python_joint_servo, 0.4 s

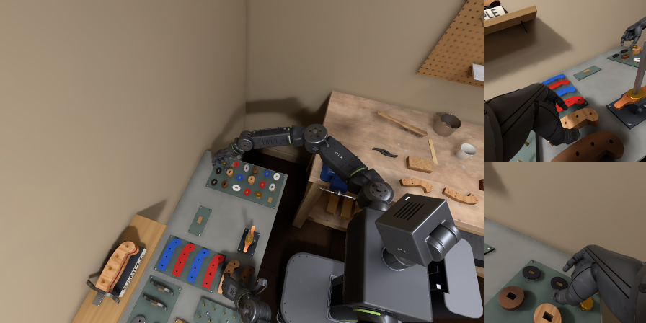R joints 81 51 -98 61 111 -31 11, 675 -332 37, 7 42 -90, 100 -9 3, 23, tips 13 15 104, 13 64 105, 5 37 62, -9 34 55, -18 33 49. L joints 107 58 -124 128 42 -37 96, 474 122 84, 0 -40 -92, -99 12 -5, 24, tips 13 -14 104, 13 -64 106, 6 -36 62, -8 -34 55, -18 -33 50. Torso joints 740. Base. Camera 409 237 1122, 14 -50 -86, -97 -25 -1
right.servo_j([1.417, 0.891, -1.714, 1.072, 1.934, -0.536, 0.199])
right.gripper.move(0.023)
right.move_thumb(0.013, 0.015, 0.104)
right.move_index(0.013, 0.064, 0.105)
right.move_middle(0.005, 0.037, 0.062)
right.move_ring(-0.009, 0.034, 0.055)
right.move_little(-0.018, 0.033, 0.049)
left.servo_j([1.864, 1.010, -2.166, 2.234, 0.733, -0.648, 1.679])
left.gripper.move(0.024)
left.move_thumb(0.013, -0.014, 0.104)
left.move_index(0.013, -0.064, 0.106)
left.move_middle(0.006, -0.036, 0.062)
left.move_ring(-0.008, -0.034, 0.055)
left.move_little(-0.018, -0.033, 0.050)
torso.move(0.740)
base.move(0.000, 0.000, 0.000)

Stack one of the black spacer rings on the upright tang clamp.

right.servo_j([1.372, 0.853, -1.691, 1.011, 1.954, -0.513, 0.160])
right.move_thumb(0.012, 0.015, 0.104)
right.move_middle(0.005, 0.037, 0.063)
right.move_ring(-0.009, 0.034, 0.054)
right.move_little(-0.018, 0.033, 0.050)
left.servo_j([1.864, 1.010, -2.166, 2.233, 0.734, -0.647, 1.678])
left.move_index(0.013, -0.065, 0.106)
